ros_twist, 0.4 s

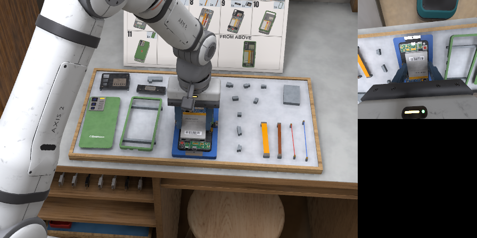R 525 -210 48, 0 0 -100, -11 99 0, 54. Base. Camera -281 -346 912, 68 14 -72, 19 -98 -1

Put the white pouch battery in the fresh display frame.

twist: {linear: {x: 0.001, y: 0.001, z: -0.015}, angular: {x: 0.00, y: 0.00, z: 0.00}}
gripper: {position: 0.064}
cmd_vel: {linear: {x: 0.000, y: 0.000}, angular: {z: 0.000}}
